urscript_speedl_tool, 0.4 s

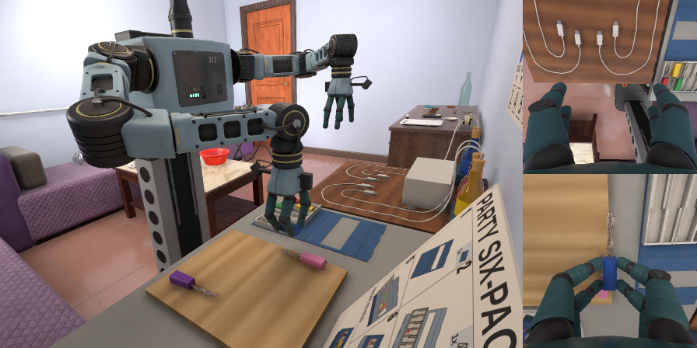R 43 304 521, 0 100 -1, 60 0 80, 14, tips 19 -15 131, 19 15 130, -19 16 131, -19 -17 131. L 243 154 898, 0 100 0, -57 0 -82, 112, tips 19 66 131, 19 -66 131, -19 -66 131, -19 66 131. Base. Camera 1140, -2 34 94, 100 5 0

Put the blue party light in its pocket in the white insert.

speedl(in_tool([0.103, 0.234, 0.014, -0.01, 0.01, -0.04]), a=5) # right
rq_move(255) # right
set_thumb([0.000, 0.000, 0.000]) # right
set_index([0.000, 0.000, 0.000]) # right
set_middle([0.000, 0.000, 0.000]) # right
set_ring([0.000, 0.000, 0.000]) # right
speedl(in_tool([0.000, -0.002, 0.000, 0.00, 0.00, 0.00]), a=5) # left
rq_move(0) # left
set_thumb([0.000, 0.000, 0.000]) # left
set_index([0.000, 0.000, 0.000]) # left
set_middle([0.000, 0.000, 0.000]) # left
set_ring([0.000, 0.000, 0.000]) # left
set_base([0.000, 0.000, 0.000])
